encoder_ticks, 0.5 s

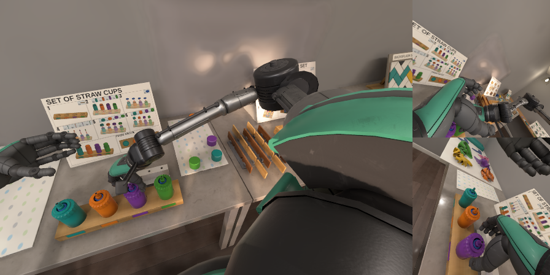R joints 83 52 -107 117 45 -44 52, 434 -87 134, 0 0 -100, 84 55 0, 66, tips 15 6 124, 21 87 125, 4 87 125, -12 88 122, -27 89 109. L joints 43 35 -43 87 132 -58 12, 453 -3 341, -60 -80 -6, -80 60 2, 82, tips 15 2 124, 21 -96 125, 4 -95 125, -12 -96 122, -27 -93 108. Torso joints 389. Base. Head -44 42. Camera 67 -58 613, 52 -52 -68, -70 -72 1
2995,2640,830,3383,2555,1543,2636,66,15,6,124,21,87,125,4,87,125,-12,88,122,-27,89,109,2539,2450,1553,3043,3546,1389,2187,82,15,2,124,21,-96,125,4,-95,125,-12,-96,122,-27,-93,108,389,0,0,2048,1544,2531

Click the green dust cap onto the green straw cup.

3080,2662,847,3426,2663,1498,2595,66,15,6,124,21,87,125,4,87,125,-12,88,122,-27,90,109,2539,2449,1553,3042,3546,1389,2187,82,15,2,124,21,-95,125,4,-96,125,-12,-95,122,-28,-97,106,389,0,0,2048,1545,2531
